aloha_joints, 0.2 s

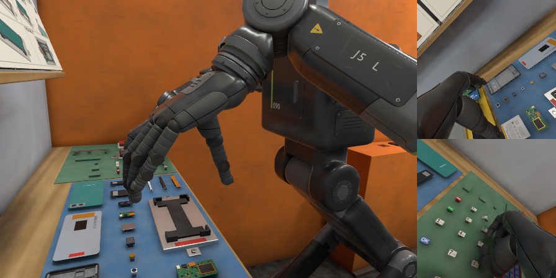R joints 86 78 -102 121 40 -50 65, 446 -340 25, 5 0 -100, 100 -3 5, 4, tips 17 33 107, 18 61 108, 6 43 74, -10 40 66, -22 39 60. L joints 46 64 -19 126 62 -95 40, 431 318 186, 0 0 -100, -100 0 0, 96, tips 15 12 123, 21 -106 124, 4 -106 125, -13 -107 122, -28 -104 102. Torso joints 265. Base. Camera 503 635 316, -30 -93 -23, -95 30 3
[0.805, 1.112, -0.336, 2.191, 1.074, -1.664, 0.699, 1.00, 0.015, 0.012, 0.123, 0.021, -0.106, 0.124, 0.004, -0.106, 0.125, -0.013, -0.107, 0.122, -0.028, -0.104, 0.102, 1.494, 1.369, -1.789, 2.112, 0.707, -0.870, 1.127, 0.04, 0.017, 0.033, 0.107, 0.018, 0.061, 0.108, 0.006, 0.043, 0.074, -0.010, 0.040, 0.066, -0.022, 0.039, 0.060, 0.265, 0.000, 0.000, 0.000]

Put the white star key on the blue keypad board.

[0.807, 1.111, -0.337, 2.191, 1.074, -1.666, 0.699, 1.00, 0.015, 0.012, 0.123, 0.021, -0.106, 0.124, 0.004, -0.106, 0.125, -0.013, -0.107, 0.122, -0.028, -0.104, 0.102, 1.477, 1.363, -1.794, 2.101, 0.685, -0.853, 1.137, 0.04, 0.017, 0.033, 0.106, 0.018, 0.061, 0.107, 0.006, 0.043, 0.074, -0.010, 0.040, 0.066, -0.021, 0.039, 0.060, 0.265, 0.000, 0.000, 0.000]
